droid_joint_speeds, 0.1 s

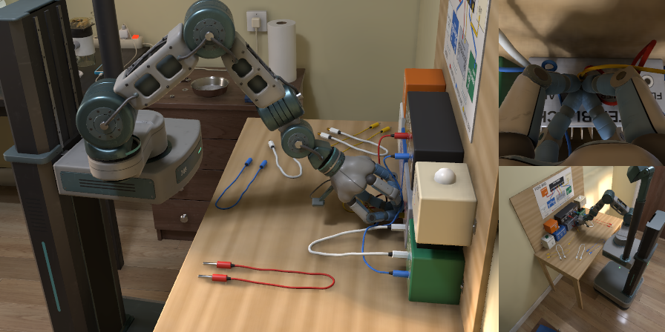R joints 80 -98 46 107 10 -24 -34, 656 -33 833, 79 9 -61, 34 75 56, 5, tips 0 -15 154, 13 0 155, 0 9 153, -9 0 152. Torso joints 560. Base. Camera 676 -1212 1551, -24 85 -47, 97 25 -5

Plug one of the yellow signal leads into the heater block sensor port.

[0.05, -0.04, -0.03, 0.08, -0.01, -0.05, 0.00, 0.81, 0.000, -0.023, 0.011, 0.032, 0.000, 0.010, 0.000, 0.028, 0.013, -0.018, 0.000, 0.003, -0.001, 0.000, 0.000, 0.00]
